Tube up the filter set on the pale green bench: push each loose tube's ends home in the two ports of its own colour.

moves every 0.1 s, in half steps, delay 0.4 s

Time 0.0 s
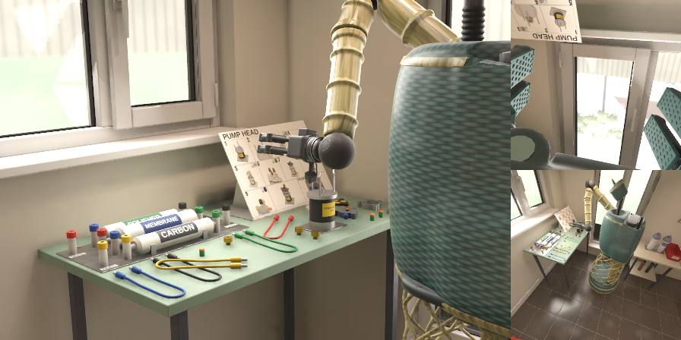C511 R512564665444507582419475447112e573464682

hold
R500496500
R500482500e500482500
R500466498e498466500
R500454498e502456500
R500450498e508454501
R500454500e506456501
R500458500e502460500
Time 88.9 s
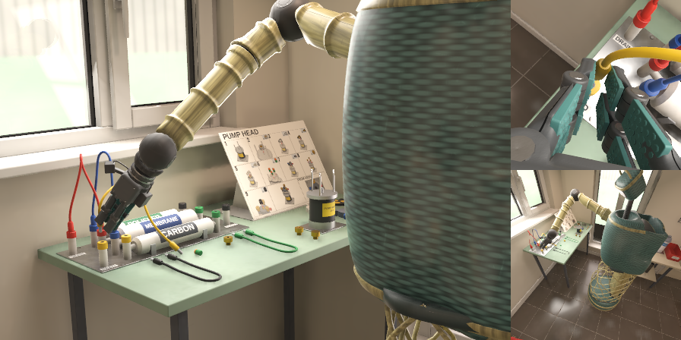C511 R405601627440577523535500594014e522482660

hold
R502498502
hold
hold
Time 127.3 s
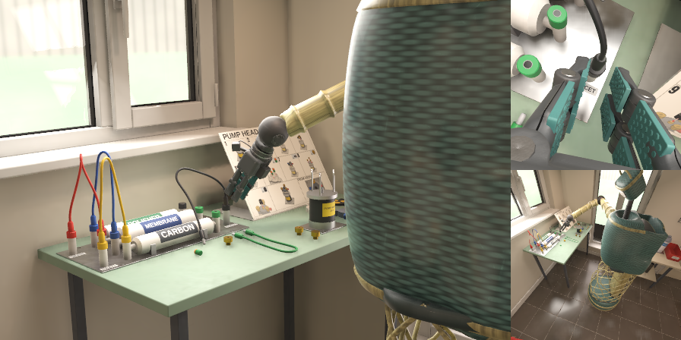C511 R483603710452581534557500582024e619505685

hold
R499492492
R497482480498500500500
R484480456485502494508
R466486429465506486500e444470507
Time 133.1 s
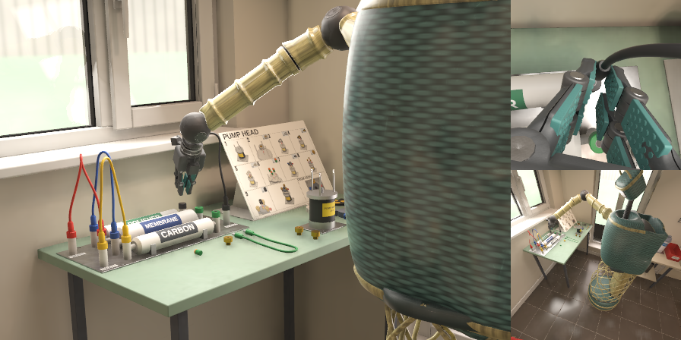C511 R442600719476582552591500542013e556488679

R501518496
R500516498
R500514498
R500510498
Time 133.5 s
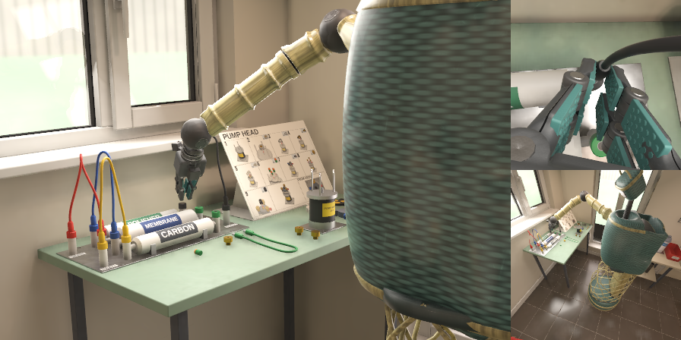C511 R442605718475581553591500542013e555490679

R500504498
hold
hold
R500506498
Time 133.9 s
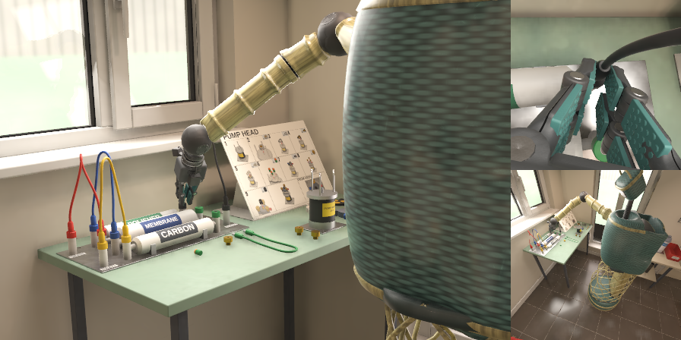C511 R442608718475581553591500542013e554492679

R500512500
R500520500496500499500
R500528500
R500532500496500499500
R500540500
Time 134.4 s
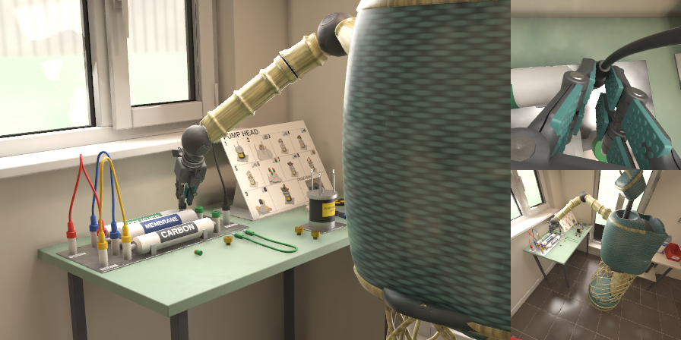C511 R442609718475581553591500542013e553492679

R500538500493500497500
R500538500
R502540502
R502538502
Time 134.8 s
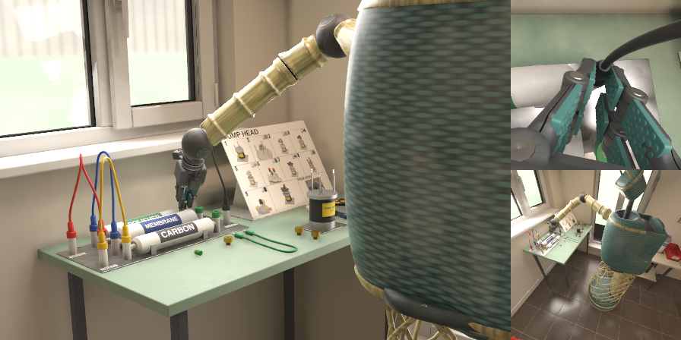C511 R442611718475581553591500542013e552494679

R502528500493498495500e503516504
R502516500
R502504500495498497500
R500494498
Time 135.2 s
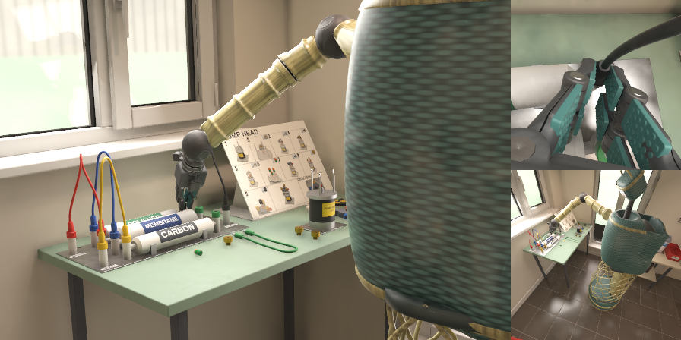C511 R442612718475580554591501541013e552495679

R500492498500500498500
hold
R502492498
hold
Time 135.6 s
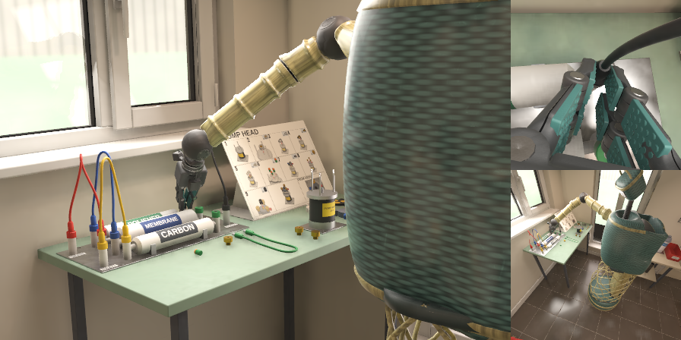C511 R442612718475581553591501542013e553495679

R502494500500500502510
hold
R502496498502500500500
R499500496
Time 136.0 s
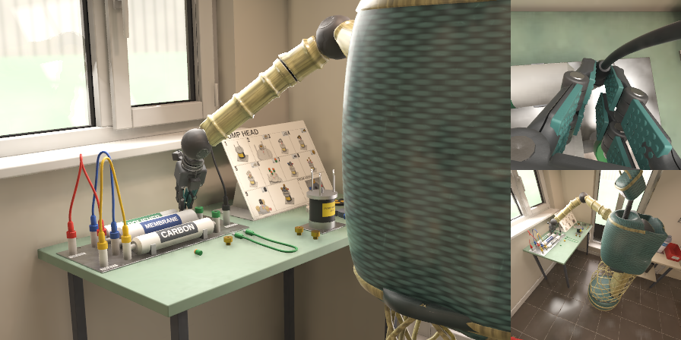C511 R442611718476581553591500542013e553494679

R497500496
R503492491
R506480487
R510466478
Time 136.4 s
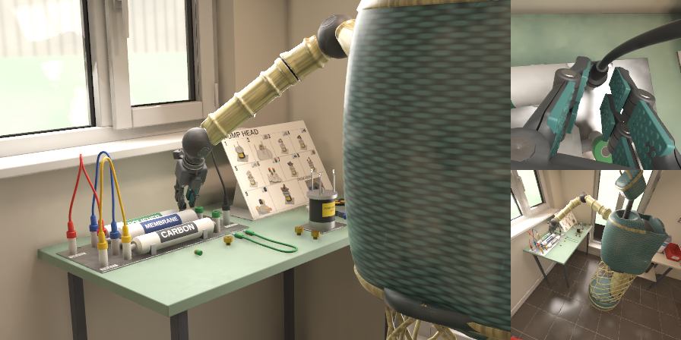C511 R442611718475581553591500542023e554494679

R511456472
R512464474
R507474483
hold
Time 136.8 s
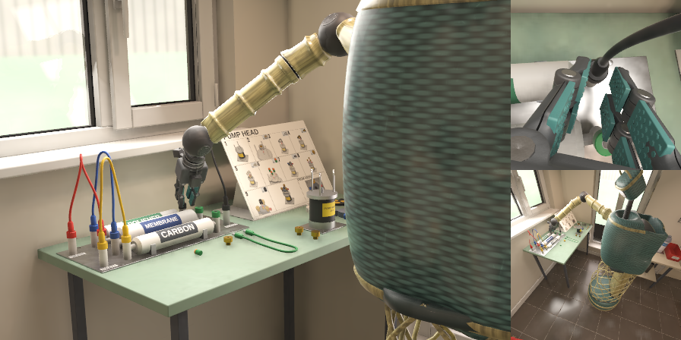C511 R443608716475581553591500542023e554492679

R500496498
hold
hold
R505484493500502502500
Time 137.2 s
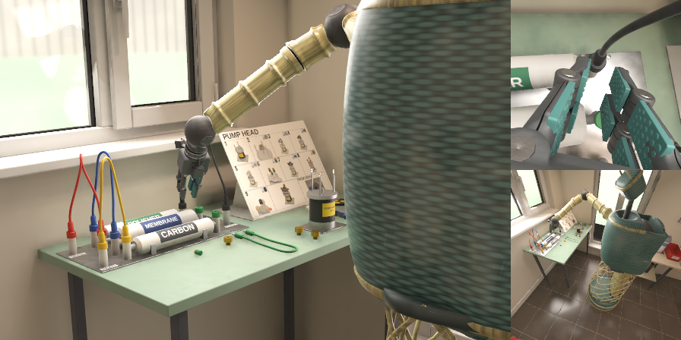C511 R445601712475581553591500542023e558487679

R510466486499504504500
R522438472497508507500e543476505
R532422460496514511504e562474508
R540434459490530526500e573488512
R544458460485548541505e580508517
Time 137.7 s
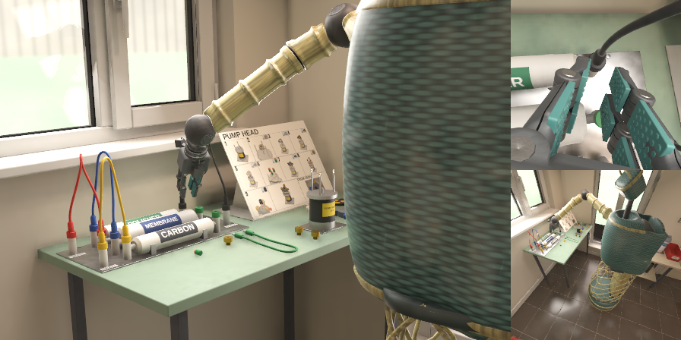C511 R445600711475581553591501542023e559486679

R548474461482556550500e582526519
R551482463482556550500e584536518
R550490461480556550500
R548496461478554550500
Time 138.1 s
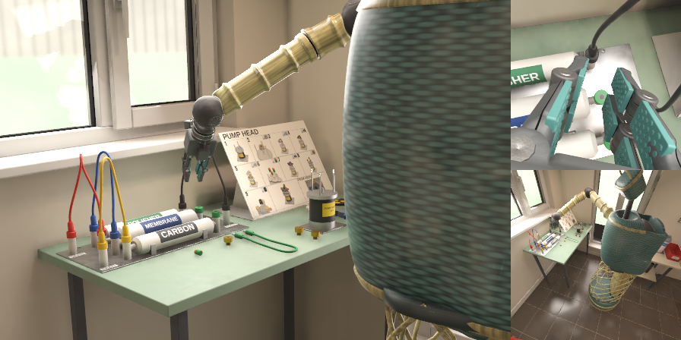C511 R452586704473580553595513529027e572482681

R543504466476552551500
R538508473474552551503
R534512476472552551500
R534516474472550551500
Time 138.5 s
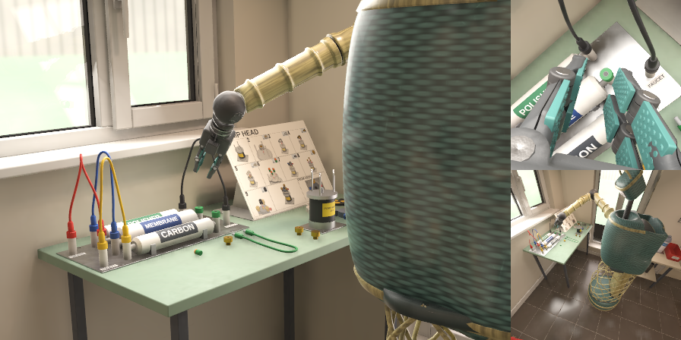C511 R462582696466576555586549486030e589489685

R534520474472550551500
R534520476472550551500
R533524476472550551500
R529528479472548551500
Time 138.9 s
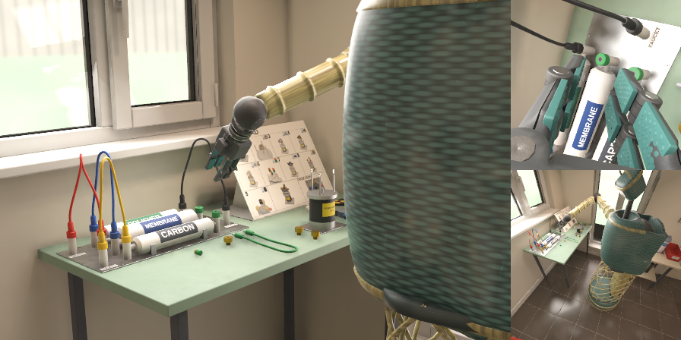C511 R471583689459572555549569446033e603499686

R529536479470546552500
R529546477466544552500
R527552479465544555500
R523558482466542552500
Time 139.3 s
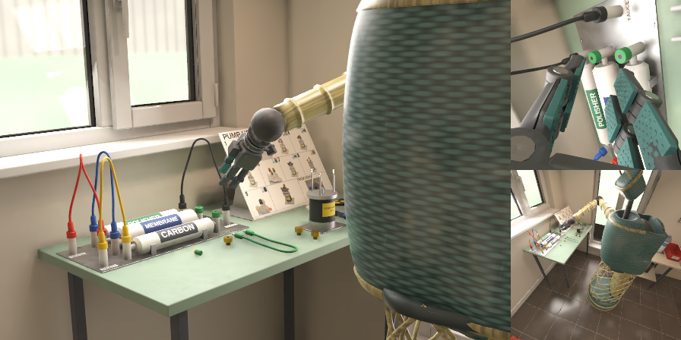C511 R479588684453567558496564423033e613509686

R520568485471536545500
R516574487476528537500
R511564490484518523500
R505544495492510512500e492522501
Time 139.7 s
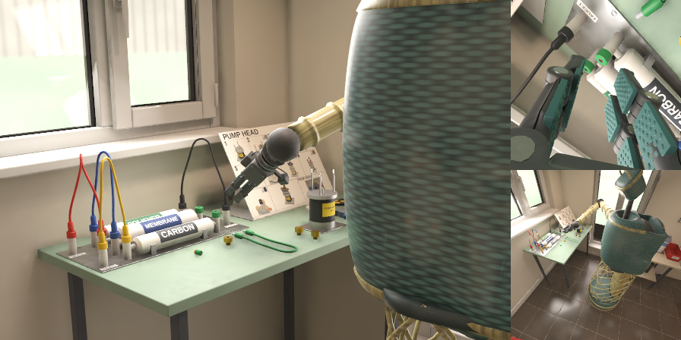C511 R485597680447561559449533420033e619517686

R502522498
hold
hold
R496504501
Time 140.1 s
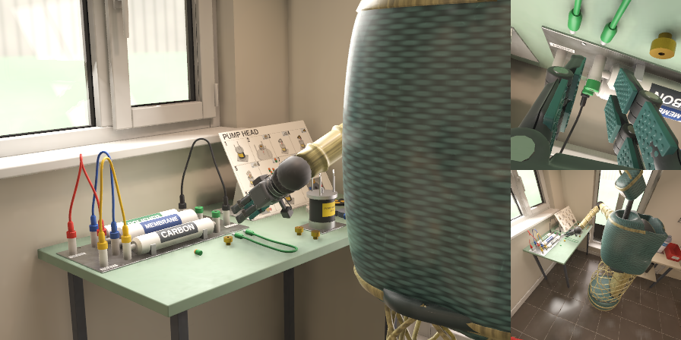C511 R488612677444557560428502431033e618524686

R493514505500498498500
R486528513
R483536517498498498500
R484530515
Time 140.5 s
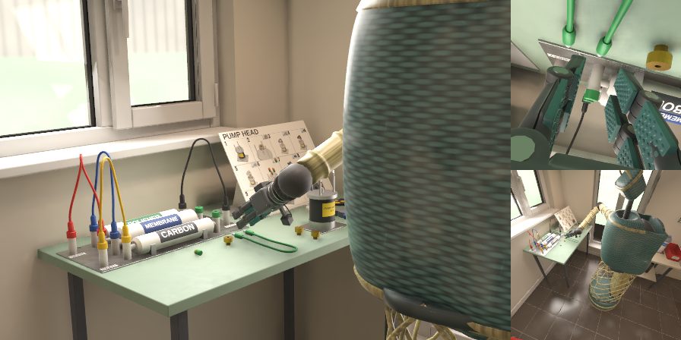C511 R489615677444556560427500432033e617526686

R488520510500498500500
R493512505
R496508503
hold
